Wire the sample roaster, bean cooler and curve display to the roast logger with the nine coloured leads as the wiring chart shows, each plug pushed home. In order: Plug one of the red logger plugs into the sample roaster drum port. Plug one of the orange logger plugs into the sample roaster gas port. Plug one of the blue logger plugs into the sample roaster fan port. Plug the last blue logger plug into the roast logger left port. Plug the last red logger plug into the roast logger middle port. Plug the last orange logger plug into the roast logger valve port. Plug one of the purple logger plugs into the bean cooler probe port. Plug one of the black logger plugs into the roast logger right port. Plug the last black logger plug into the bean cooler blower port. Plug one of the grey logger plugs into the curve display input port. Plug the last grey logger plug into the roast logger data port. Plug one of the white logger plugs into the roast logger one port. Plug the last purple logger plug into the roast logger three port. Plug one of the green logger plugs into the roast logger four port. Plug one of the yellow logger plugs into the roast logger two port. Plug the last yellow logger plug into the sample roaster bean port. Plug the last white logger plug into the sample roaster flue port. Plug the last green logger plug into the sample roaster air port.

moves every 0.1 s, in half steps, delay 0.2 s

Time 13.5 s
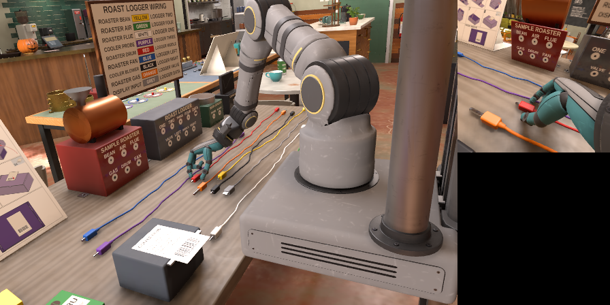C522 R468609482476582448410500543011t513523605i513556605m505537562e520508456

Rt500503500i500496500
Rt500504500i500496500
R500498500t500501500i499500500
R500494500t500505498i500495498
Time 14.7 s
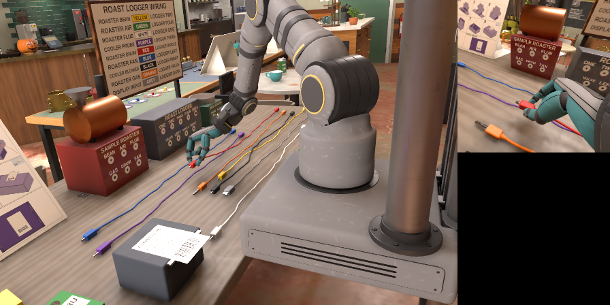C522 R467596482472582450412499548002t513530604i514551605m505537558e522497449

R472496491501546508500
R473502489501548508500m500500498
R473502489501548508500
R473504489501548506500
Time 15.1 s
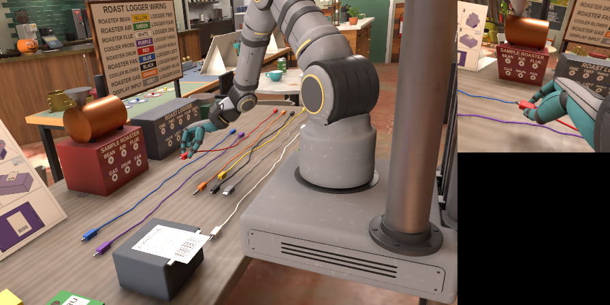C522 R462592481456580460427494568001t513530604i514551605m505537555e524492446

R472504491501548506500i502487495m500501498
R470504490499550504500
R472502491500550503500
R472502491499550502500
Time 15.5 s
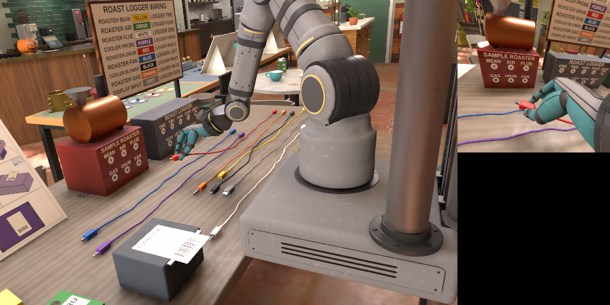C522 R457593479444578474449492586002t512530604i514551605m505538553e521490442

R470502490497550500500
R470502490497550500500
R469502491497550498500t503512496i501488496
R469502491497550498500
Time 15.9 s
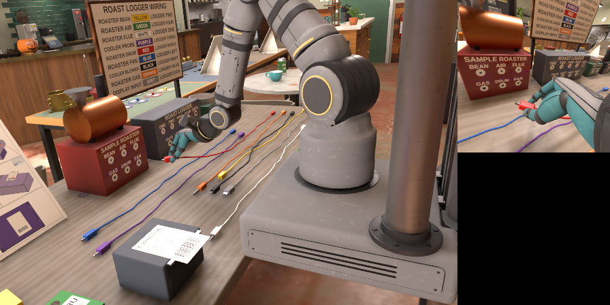C522 R452593478438578490475492597002t512530604i514551605m505538552e513489436

R466502492495550496500
R466500492495550496500
R466500492494550495500
R464500490494550495500
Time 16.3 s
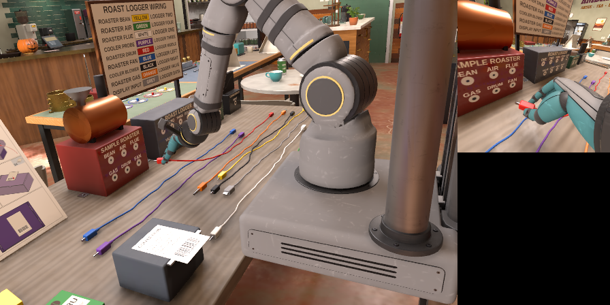C522 R447593477438579506503495600002t513529604i514551605m505538552e504490427

R460502492492548497500
R456510494492546497500
R448524505495536496500
R443538515495524496500
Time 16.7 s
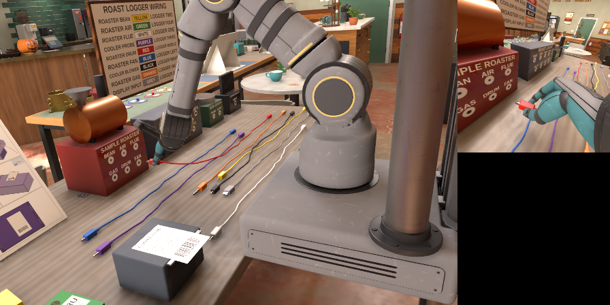C522 R441594476444581519530498595002t513529604i514551605m505538552e497493419

R447540520
R457534520
R475520513
hold
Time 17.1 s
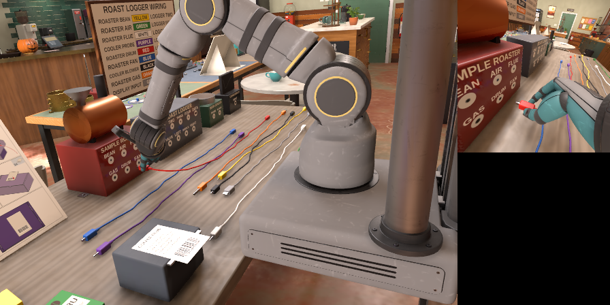C522 R432600478449582524543500590002t513529604i514551605m505538552e491503421

hold
hold
hold
hold
hold
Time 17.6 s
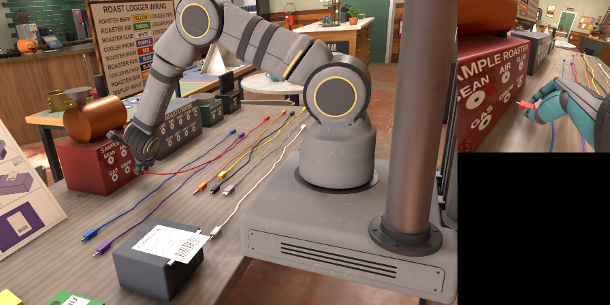C522 R430601480448582525543500590002t513529604i514551605m505538552e490504422

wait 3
R491498506502504501500
R480498510502506504500
R475500513502508504500
R476500512
R480500510
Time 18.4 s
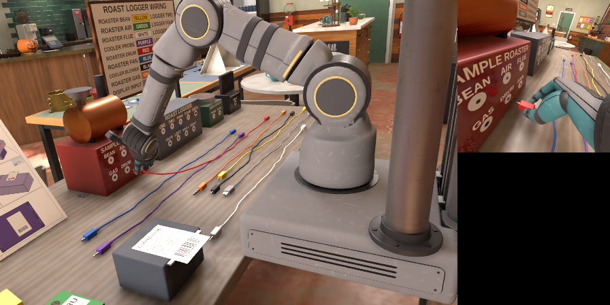C522 R428601481448581526545500589002t513529604i514551605m505538552e489506422

R481498508
hold
hold
Rt504512496
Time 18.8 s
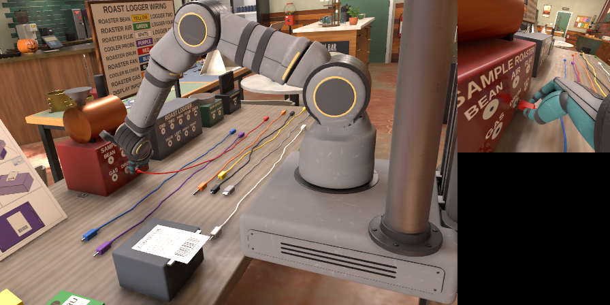C522 R425602482448581527547500588002t513530604i514551605m505538552e488509423

hold
hold
R493500502t505519493i503481492m500500501
R489500501t505524489i504475488
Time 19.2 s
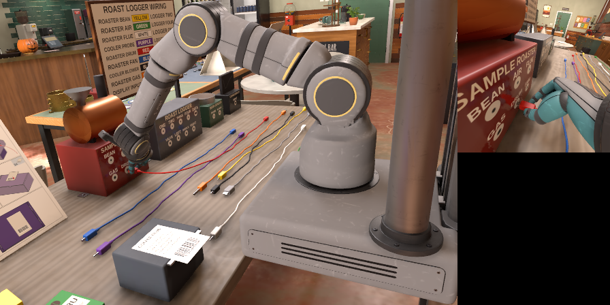C522 R424601482448581527547500588002t513530604i514551605m505538552e488509423

R486500502t505525489i504474487
R484500501i504474487
R483500502
R483500502t506524489
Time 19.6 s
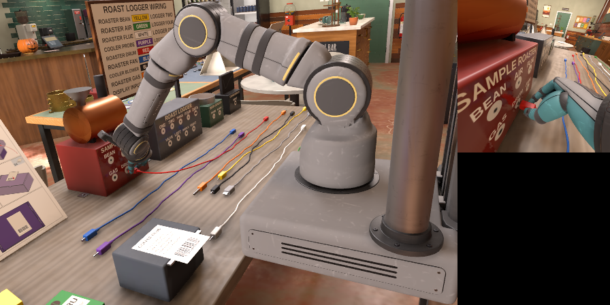C522 R424601482448581528547500588001t512531604i514551605m505538553e488509423

R482500504
R479500504
R478500506
R481500505
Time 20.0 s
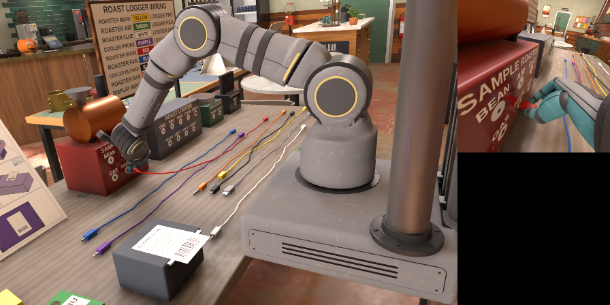C522 R423601483448581528547500588001t512531604i513551605m505538553e487510424

R481500505
R478500506t504524488
R478500503
R478502499
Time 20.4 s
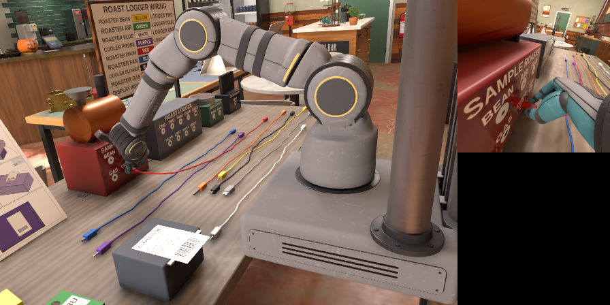C522 R422601483449581528547500588001t510531603i513551605m505538553e487511424

R484502498
R488502499
R490502500
hold
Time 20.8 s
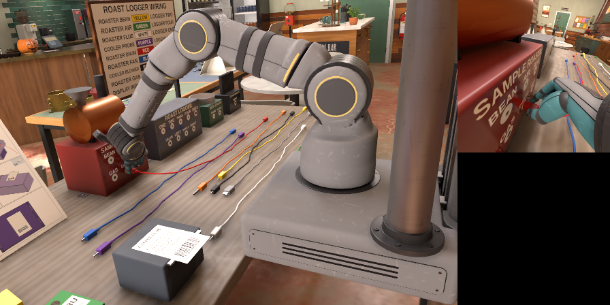C522 R421601483449581528548500588000t508534602i513553605m505538553e487511424

R489502501
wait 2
R490502503t504511496i503485495
R492502504t500501500i500499500
Rt500499500i500501500
R496502505t501498500i500501500
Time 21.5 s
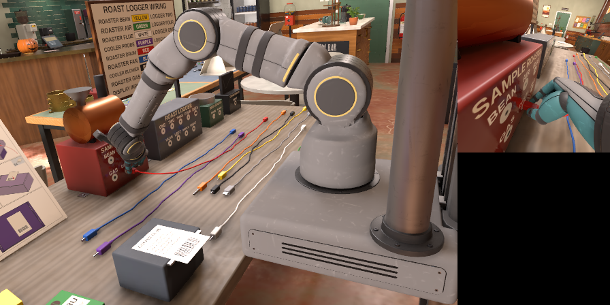C522 R421601483448581528547500588001t508533602i513554606m505538553e487511424

R502502504t501498500i500501500
R508498503t500497500i500502500
R511486499t502491501i500505500m500499503
R518472493t504489501i500503499
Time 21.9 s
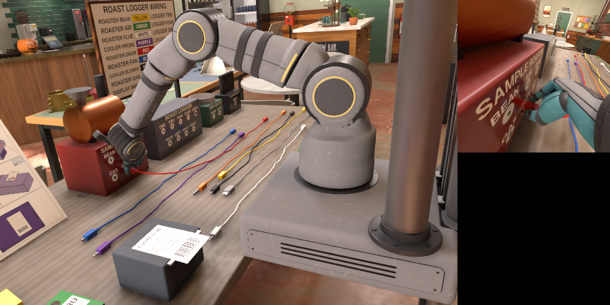C522 R421602483448581527546500589004t508530603i513556606m505538553e487511424

R530452488t504492501i500501499m500498506
R542442484500496500500t503496501i500499500m500499506
R550448488500484500500m500500505
R556464493500470500500m500500502
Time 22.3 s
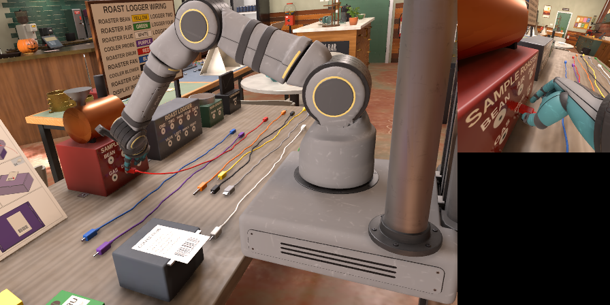C522 R425595482448581527546500589014t512520604i513559605m505536559e490504423

R557484498500460500500m500500502
R557496501500456497500m500500502
R556504503500454497500
R555506504500454497500
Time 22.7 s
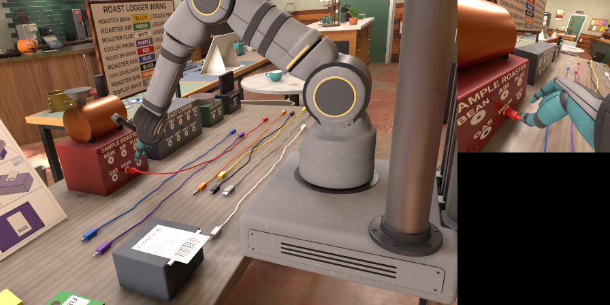C522 R434591481443580517528499596014t512520604i513558606m505536562e497494421

R553506503498452499500
R552504502498452499500
R552504502498450499500
R549504502500450500500
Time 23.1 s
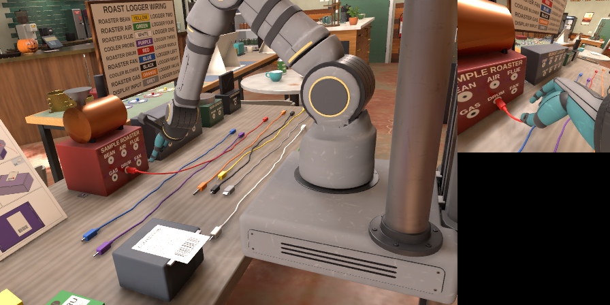C522 R443592481442581502501499600014t512520604i513558606m505536563e506490428

R549504505500450500500
R548502504499452502500
R550502503499452502500
R548502504500452500500
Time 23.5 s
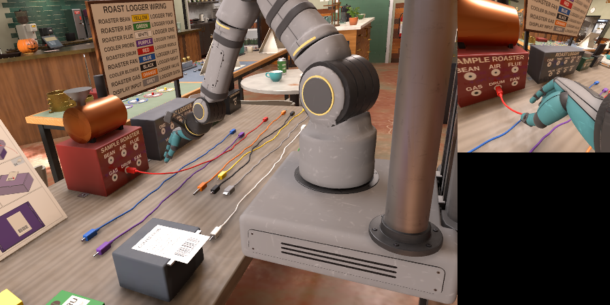C522 R451593480444582485474499597014t512520604i513558606m505536563e518489439

R549502505500450500500
R546502505500450500500e595526550
R548502506500452500500
R548502506502452501500
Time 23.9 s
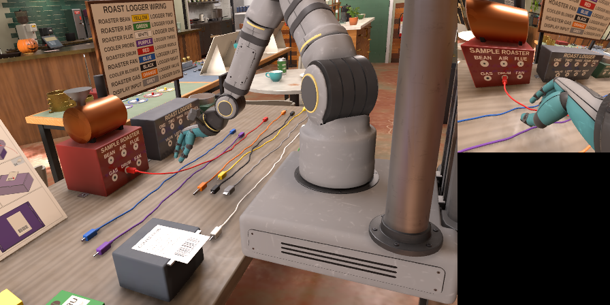C522 R460593480450582470448500586014t512520604i513558606m505536563e534491448

R550504508502454501500
R549504505500452500500
R549506502498452499500
R546506500500454497500
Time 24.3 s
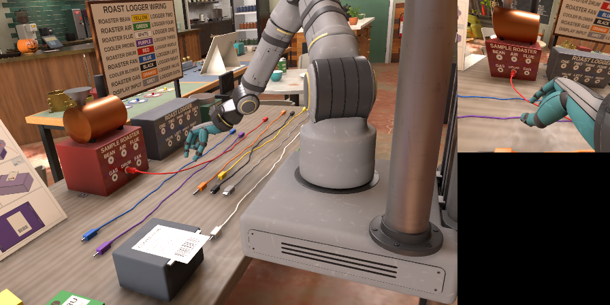C522 R468593481459582459428498569014t512520604i513558606m505536563e542495452

R543506500500458497500
R537504501500464497500
R530502500498472499500e500512510
R520502500498480499500
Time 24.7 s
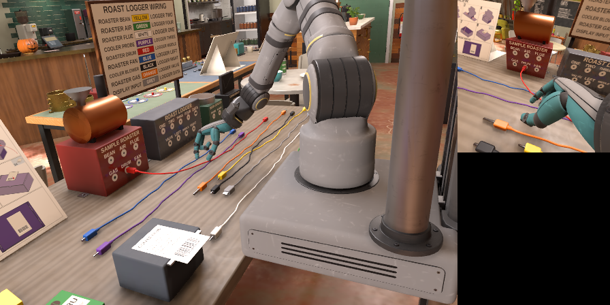C522 R476594481472582450413500549014t512520604i513558606m505536563e540496453

R513502500500488500500
R504500501500494500500
hold
hold
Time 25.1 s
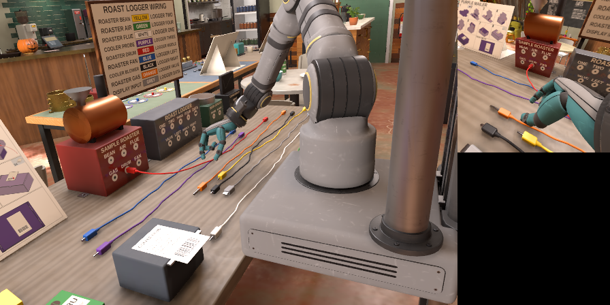C522 R479595480477582448409500541014t512520604i513558606m505536563e541498454

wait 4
R497500500
hold
hold
hold
R496510489
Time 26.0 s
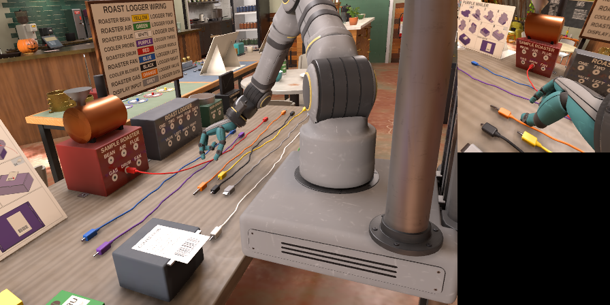C522 R479595481477582448409500541014t512520604i513558606m505536563e541498454

R490522477
R483536459500502500500
R479546449
R479552449
R483550457500502500500e508530519
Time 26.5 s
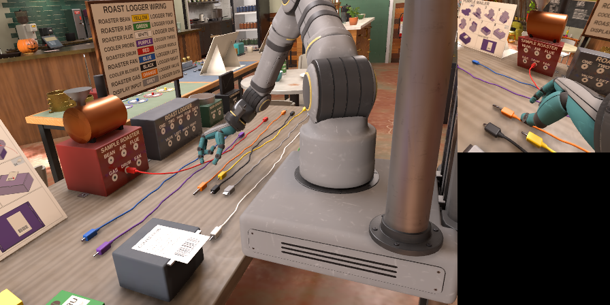C522 R477599476476582448409500541014t512520604i513558606m505536563e540499456

R486544469
R491536478
R494522488
R496512495
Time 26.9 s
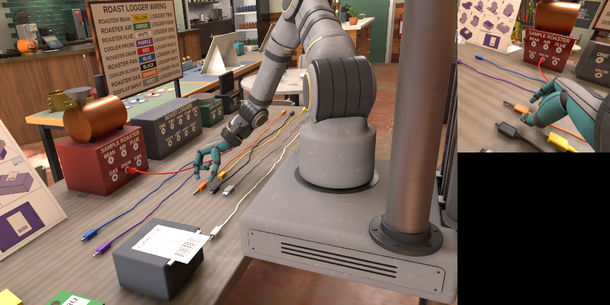C522 R474607469476582448409500542014t512520604i513558606m505536563e541504459

hold
hold
hold
R500500500t500503500i500496500
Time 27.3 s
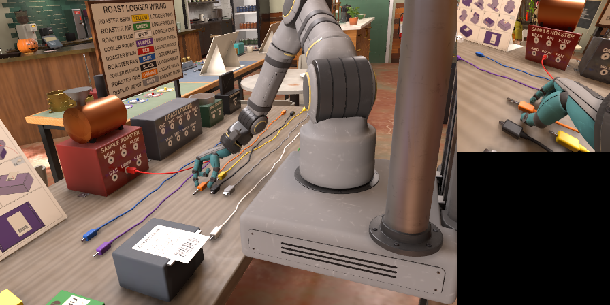C522 R473609468476582448409500542014t512520604i513558606m505536563e541505459

R500502500t500505500i500494500
Ri500493500
R500502500t500504500i500493500
Rt500504500i501493500
Rt500504500i501493500
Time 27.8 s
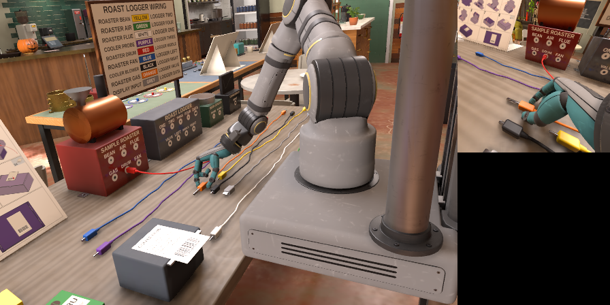C522 R474609468476582448409500542007t512524604i513553606m505536563e541506459

R500498500t500501500i500497499
R500494500t500505498i501492497m500500499
R500482500t501511497i502488495m500500497
R497464500t502515495i503486494
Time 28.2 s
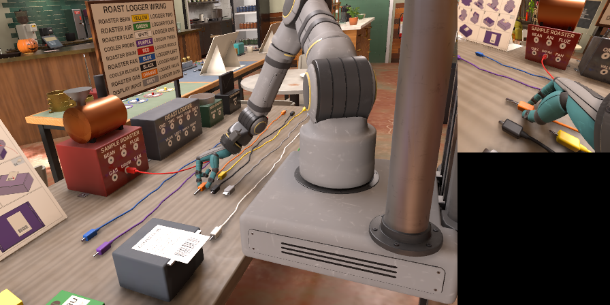C522 R474609468476582448409500542005t512525605i513549606m505536563e541505459

R497438500500502500500m500500497
R496420499500504500500t502515495i502487495m500500497
R487418497500516500500e508436453
R476432495500528500500t502514496m500500497e516446457
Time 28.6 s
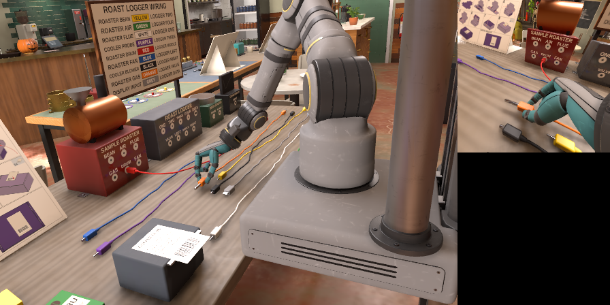C522 R473603468475582448410500543003t513526604i515547605m505536559e541498455

R470458492500540500500
R466480492499546502500
R464496490499548502500m500500497
R464502488498548499500
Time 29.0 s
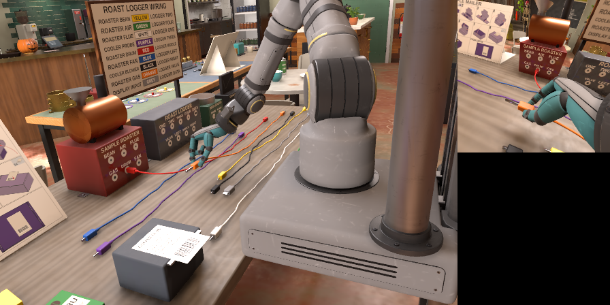C522 R469592468467582453418499557003t513527604i513548606m506536556e544491449

R465504486498548499500
R467504487498548499500
R466502492501550498500m500501499
R465502493501550498500
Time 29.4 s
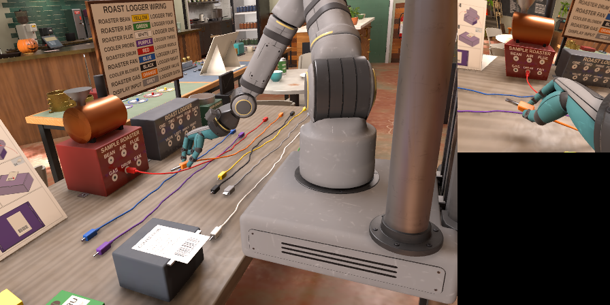C522 R463592466455581463436500577003t513527604i513548606m506537554e539489447

R464500495503552500500
R462500494502552501500
R462500494502552501500
R462500491501550498500
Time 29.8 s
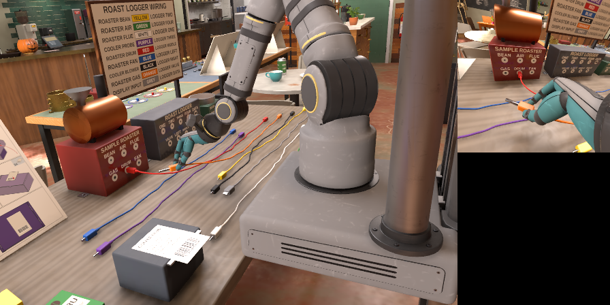C522 R457593465447582477460500592003t513527604i513548606m506538553e525486439

R462500491501550498500
R462502491500550500500
R460502492500552500500
R459502491502550501500
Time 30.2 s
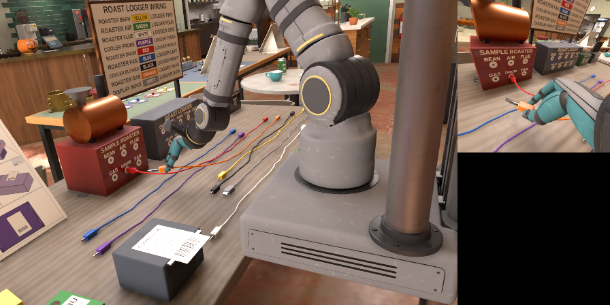C522 R450593464443582493488500599003t513527604i513548606m506538553e514486432

R460502490500550500500
R460502490500550500500
R459506491500550500500
R454512495500546500500
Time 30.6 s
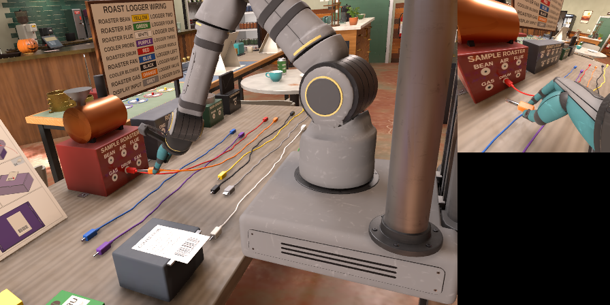C522 R444593463443582509516500599003t513527604i513548606m506538553e505489427

R446526504500536500500
R439536514498524499500
R444538520
R457532520500504500500
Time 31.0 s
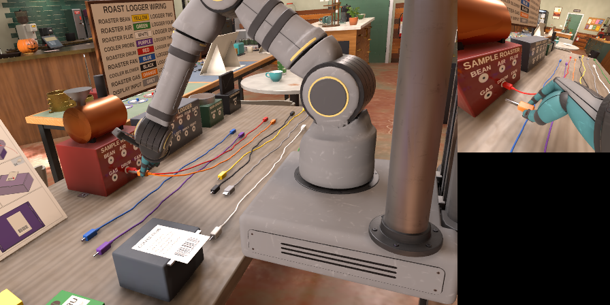C522 R436596463447582523540500592003t513527604i513548606m506538553e497497426

R476520515
hold
hold
hold
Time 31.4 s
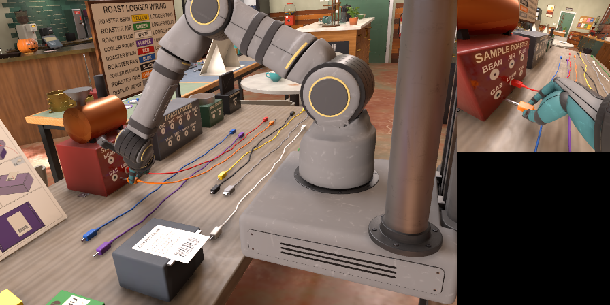C522 R429601466448582525543500590003t513527604i513548606m506538553e493504427

hold
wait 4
R492498507500504500500
R485500513500506500500
R481500515502506501500
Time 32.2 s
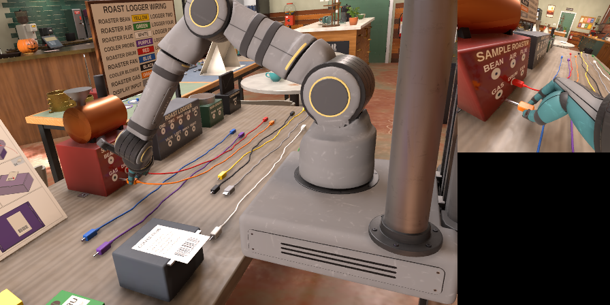C522 R429601466448582525543500590003t513527604i513548606m506538553e493504428

R479500514502506501500
R480498513
R483500509
R486500509
